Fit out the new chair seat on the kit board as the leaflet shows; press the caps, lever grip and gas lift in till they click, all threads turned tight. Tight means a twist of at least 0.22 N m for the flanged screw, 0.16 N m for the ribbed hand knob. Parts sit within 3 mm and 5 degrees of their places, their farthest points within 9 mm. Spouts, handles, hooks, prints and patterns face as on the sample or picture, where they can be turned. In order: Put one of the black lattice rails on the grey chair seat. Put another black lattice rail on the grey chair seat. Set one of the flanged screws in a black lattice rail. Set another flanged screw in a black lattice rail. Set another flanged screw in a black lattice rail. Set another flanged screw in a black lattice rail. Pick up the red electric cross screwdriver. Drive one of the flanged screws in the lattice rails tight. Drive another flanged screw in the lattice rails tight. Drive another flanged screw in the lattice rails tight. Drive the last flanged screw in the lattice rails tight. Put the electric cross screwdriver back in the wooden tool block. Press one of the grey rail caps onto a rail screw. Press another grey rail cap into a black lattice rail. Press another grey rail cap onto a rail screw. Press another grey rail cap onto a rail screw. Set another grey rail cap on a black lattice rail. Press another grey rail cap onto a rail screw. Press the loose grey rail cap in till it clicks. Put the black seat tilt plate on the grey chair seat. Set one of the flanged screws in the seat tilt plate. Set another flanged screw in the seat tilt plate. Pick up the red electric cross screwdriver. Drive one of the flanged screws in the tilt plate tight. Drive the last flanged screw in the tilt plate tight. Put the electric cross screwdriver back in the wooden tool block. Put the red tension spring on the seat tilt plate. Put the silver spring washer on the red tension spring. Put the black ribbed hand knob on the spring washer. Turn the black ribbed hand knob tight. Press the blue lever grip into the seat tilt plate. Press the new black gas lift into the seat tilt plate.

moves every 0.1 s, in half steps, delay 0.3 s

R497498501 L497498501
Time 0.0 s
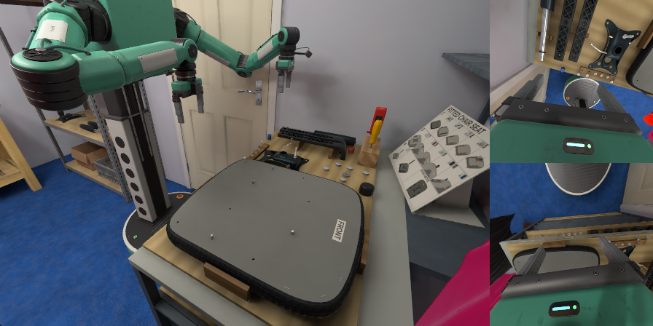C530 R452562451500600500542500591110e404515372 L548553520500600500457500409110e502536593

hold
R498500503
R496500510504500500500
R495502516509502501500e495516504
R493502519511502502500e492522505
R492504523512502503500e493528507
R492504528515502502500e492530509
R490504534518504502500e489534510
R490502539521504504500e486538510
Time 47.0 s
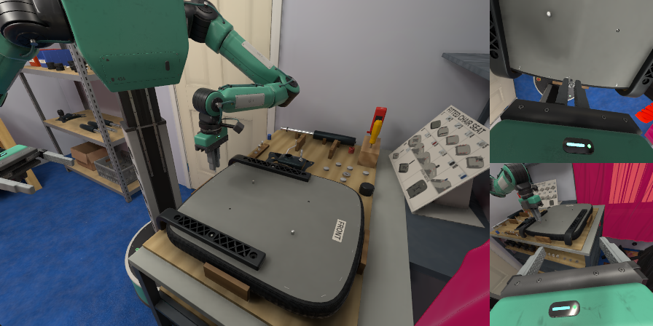C530 R383570369596525492491501400110e278537449 L474592408500600500449500414012e538546475

L452494408e447492412
L452494411
L456496416
L464504430
L473518450
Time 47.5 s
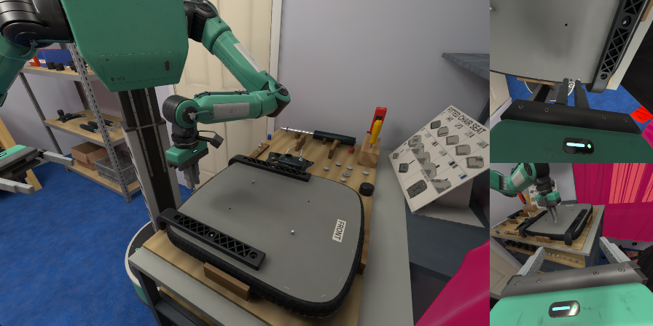C530 R383570369596525492491502400110e278537449 L461591383501600500449500414012e525547450

L484526473
L494528491
L502520501
hold
L501500503
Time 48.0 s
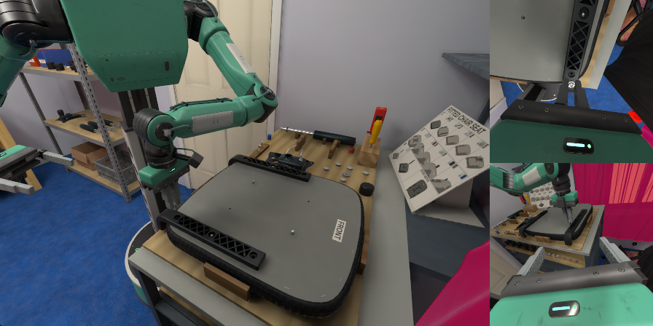C530 R383570369596525492491502400110e278537449 L452594366500600500448500414012e513547437

hold
hold
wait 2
L501498506
hold
hold
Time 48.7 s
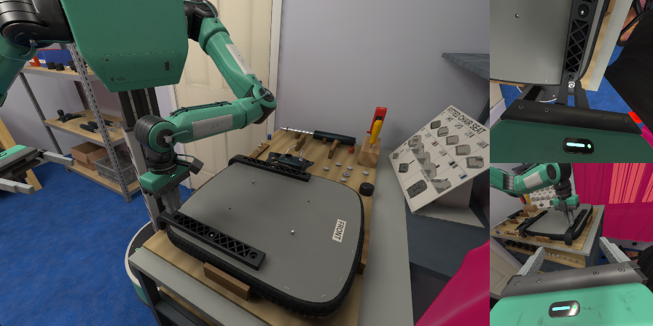C530 R383570369596525492491502400110e278537449 L452597366500600499449499414012e512548437

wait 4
L502512501
L502526501
L502526504
L501516503500500500500
L501510503e499496497
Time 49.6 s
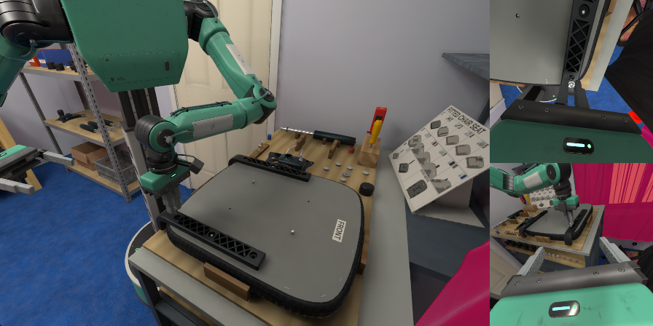C530 R383570369596525492491501400110e278537449 L452597366500600499449499414012e512548438

L501508503
hold
hold
hold
L501498503500500500514
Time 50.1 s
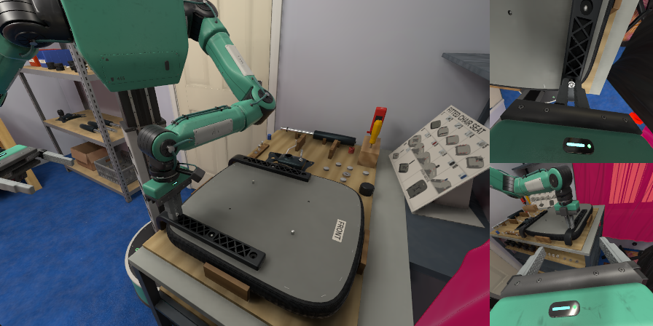C530 R383570369596525492491501400110e278537449 L452602366500600499449500414012e512549438

hold
hold
hold
hold
hold
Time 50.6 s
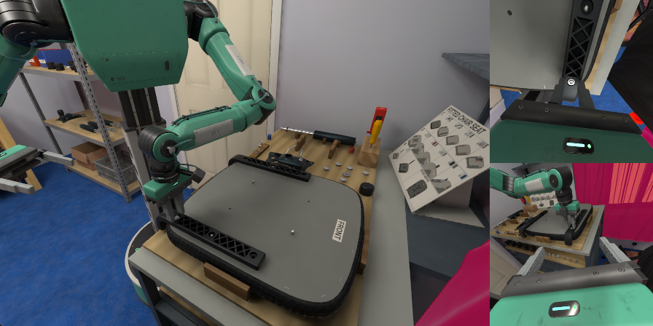C530 R383570369596525492491502400110e278537449 L453603366500600500449500414026e512549438

hold
L501488503
L501476506
L508466517
L514468535
L526480559
L534492581
L542498595
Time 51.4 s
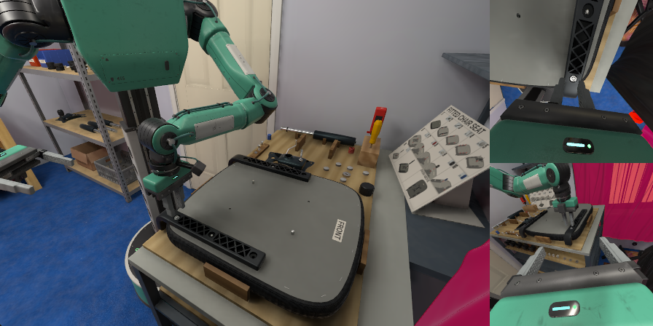C530 R383570369596525492491502400110e278537449 L454598368500600499449500414026e513548439

L544500599e560502578
L543502601e557498581
L543502601e552496585
L543502601e549492590
L544502599e548486592
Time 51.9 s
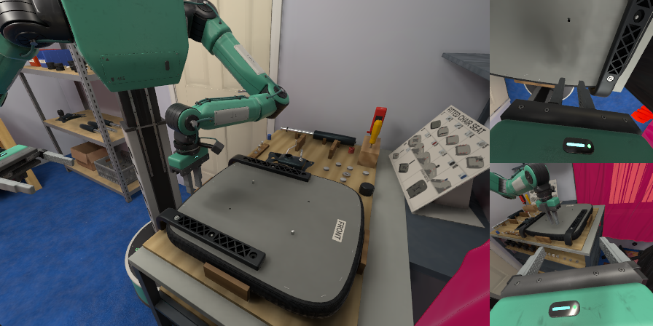C530 R383570369596525492491501400110e278537449 L463596390500600499449499414026e526550455

L544502599
L545502602
L545502602
L543502601
L543502601
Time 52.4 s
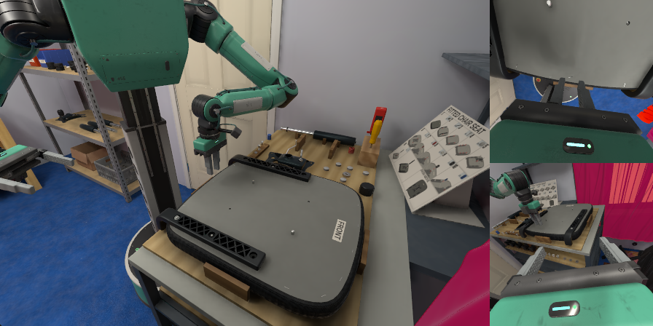C530 R383570369596525492491502400110e278537449 L474597416500600499449499414026e539547480

L544500599e528444605
L544502599
L542502598
L541502599
L541502599
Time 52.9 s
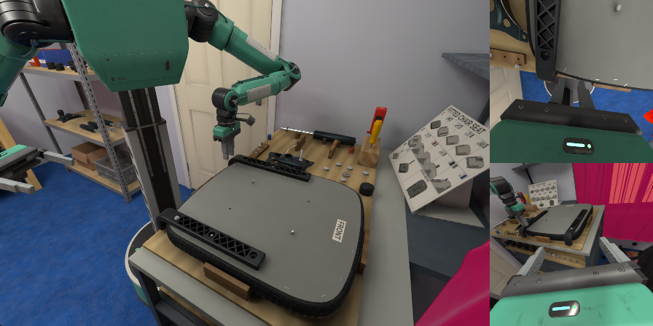C530 R383570369596525492491501400110e278537448 L486598442500600499449499414026e547537508

L542508595
L538518586
L528536565
L518550542
L508548521
